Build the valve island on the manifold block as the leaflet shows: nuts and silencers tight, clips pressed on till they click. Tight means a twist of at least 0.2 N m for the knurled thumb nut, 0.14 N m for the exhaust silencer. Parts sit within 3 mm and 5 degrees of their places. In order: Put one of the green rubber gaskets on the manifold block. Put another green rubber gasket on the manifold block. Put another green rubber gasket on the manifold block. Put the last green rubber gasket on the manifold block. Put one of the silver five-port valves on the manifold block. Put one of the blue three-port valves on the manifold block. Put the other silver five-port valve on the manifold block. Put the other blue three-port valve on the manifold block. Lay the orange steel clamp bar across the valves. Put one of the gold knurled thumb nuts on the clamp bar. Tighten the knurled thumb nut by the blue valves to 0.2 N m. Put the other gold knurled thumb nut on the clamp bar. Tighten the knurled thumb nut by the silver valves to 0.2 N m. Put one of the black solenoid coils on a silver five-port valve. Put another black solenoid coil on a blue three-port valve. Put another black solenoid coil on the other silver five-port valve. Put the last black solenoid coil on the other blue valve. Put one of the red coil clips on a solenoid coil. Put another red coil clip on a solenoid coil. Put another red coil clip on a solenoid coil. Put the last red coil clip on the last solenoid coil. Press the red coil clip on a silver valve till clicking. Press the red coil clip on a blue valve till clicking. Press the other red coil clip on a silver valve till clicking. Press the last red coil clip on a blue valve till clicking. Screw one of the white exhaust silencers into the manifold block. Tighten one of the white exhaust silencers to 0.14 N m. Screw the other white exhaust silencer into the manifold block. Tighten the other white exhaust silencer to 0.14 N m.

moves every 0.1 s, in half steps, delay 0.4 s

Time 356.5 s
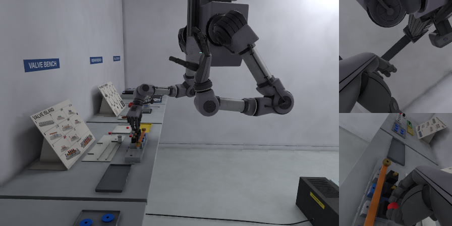C514 R453609588502600503472504404010t515533624i521557625m505558625r488543556l472540551e533554632 L511493460422438496438578496096t515512623i526395624m505394625r484394622l460398603e608546484

Rt500510497i500495499m500495498
Rt500503499i500498499m500498499
Rt500499500i500501500m500501500
hold
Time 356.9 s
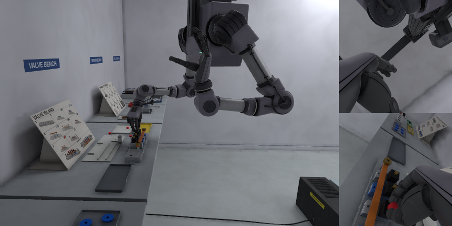C514 R453610588502600503472504404010t515533624i521557626m505558625r488543556l472540551e533554632 L511493460422438496438578496096t515512623i526395624m505394625r484394622l460398603e608546484

Ri500501500m500501500
Rt500499500i500501500m500501500
Rt500497500i500503500m500503500
Rt500493499i501509499m500508499r500499503l500499502
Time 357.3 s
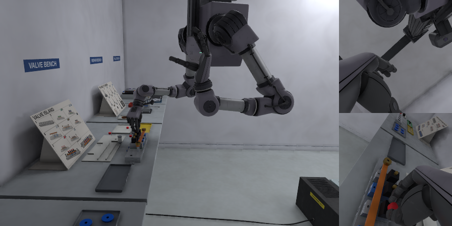C514 R453610588502600503472504404012t515532625i521558626m505559626r488543556l472540551e533554632 L511493460422438496438578496096t515512623i526395624m505394625r484394622l460398603e608546484

Rt500495500r500498506l501498505
Rt500498500i500505500m500504500r500498508l501497506
R500496500l500499505
R500476500r500500504l500500504
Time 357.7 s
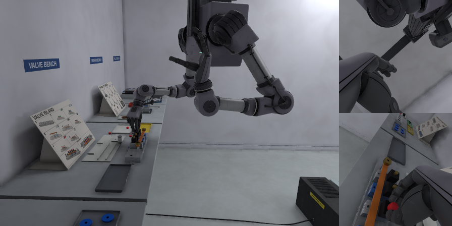C514 R453610588502600503472504404015t515530625i522560626m505561626r488543556l472540551e533554632 L511493460422438496438578496096t515512623i526395624m505394625r484394622l460398603e608546484

R496458505500502500500t500501500
R472468527500504500500r500500502
R445488549500506500500
R428500560500508500500
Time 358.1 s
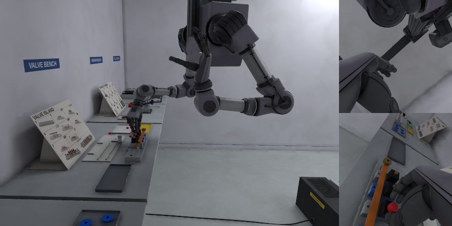C514 R453609588502600503472504404027t515526624i522568626m505567625r489540563l473537557e533554632 L511493460422438496438578496096t515512623i526395624m505394625r484394622l460398603e608546484

R426506561498508501500
R427508563499508503500
R427508563499508503500
R429508562499508503500
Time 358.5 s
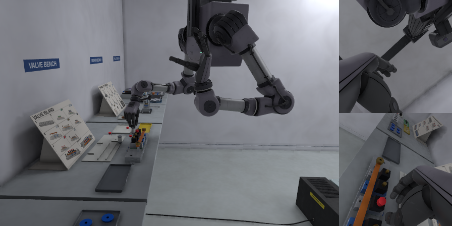C514 R447603594502600503469504405026t515527624i522567626m505567626r489540566l473538559e527549640 L511493460422438496438578496096t515512623i526395624m505394625r484394622l460398603e608546484

R433508564501508502500
R464512568501510502500
R502518570499514503500
R545520562499516503500
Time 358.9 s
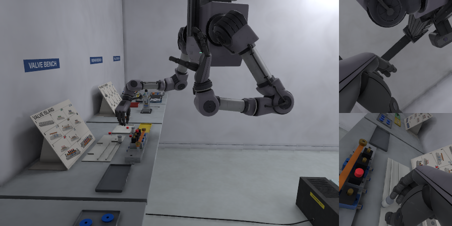C514 R430605607502600502463503407026t515527624i522567626m505567626r489540566l473538559e514545646 L511493460422438496438578496096t515512623i526395624m505394625r484394622l460398603e608546484

R569518546499516503500
R567514530498512501500
R550510520498508501500
R525506512
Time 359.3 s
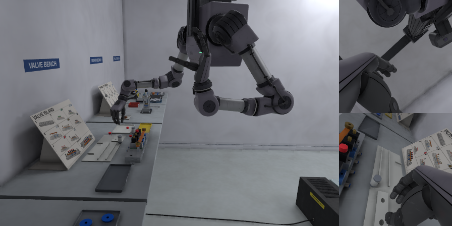C514 R422608622501600501456502410026t515527624i522567626m505567626r489540566l473538559e508540650 L511493460422438496438578496096t515512623i526395624m505394625r484394622l460398603e608546484

hold
hold
hold
R501524502t500499500i500501500m500501500
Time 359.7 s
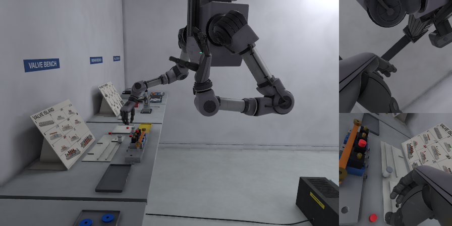C514 R435611630500600501448500415026t515527624i522567626m505567626r489540566l473538559e519529662 L511493460422438496438578496096t515512623i526395624m505394625r484394622l460398603e608546484

R501548502499502498500
R501564497
R501564497
R502560499
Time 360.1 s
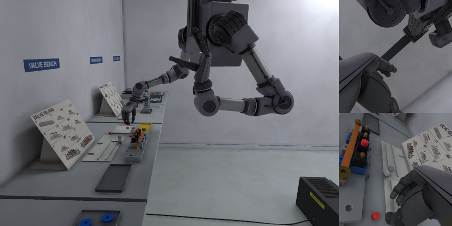C514 R436611630500600500447500415026t515527624i522567626m505567626r489540566l473538559e519528663 L511493460422438496438578496096t515512623i526395624m505394625r484394622l460398603e608546484

R500550500
R500536500
R500524500
R501512502
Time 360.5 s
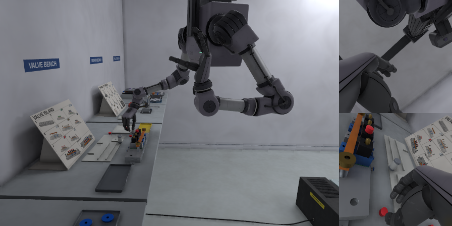C514 R436624630501600500447500415027t515526624i522568626m505568626r489540566l473538559e519539654 L511493460422438496438578496096t515512623i526395624m505394625r484394622l460398603e608546484

hold
hold
R500500500
Rt500502500i500497500m500498500
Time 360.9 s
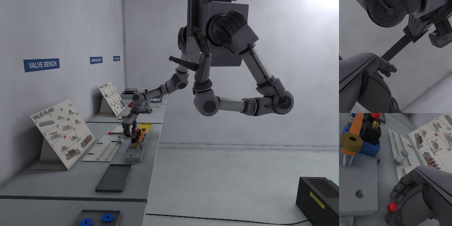C514 R436632630501600500447500415027t515526624i522568626m505568626r489540566l473538559e517544647 L511493460422438496438578496096t515512623i526395624m505394625r484394622l460398603e608546484

Rt500505500i499494500m500494500
Rt500505500i499494500
Rt500505500i499494500m500494500
Rt500504500i499494500m500494500
Rt500504500i499493500m500494500
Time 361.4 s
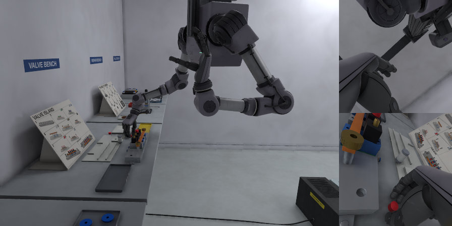C514 R436633630500600500447500415025t515527624i522567626m505567626r489540566l473538559e517544647 L511493460422438496438578496096t515512623i526395624m505394625r484394622l460398603e608546484

Rt500500499i499493500m500499500
Rt501504499i500497499m500498499
Rt501510497i500497498m500496498r500500498l500500499
Rt502514496i500496497m500495497r500500497l500500497
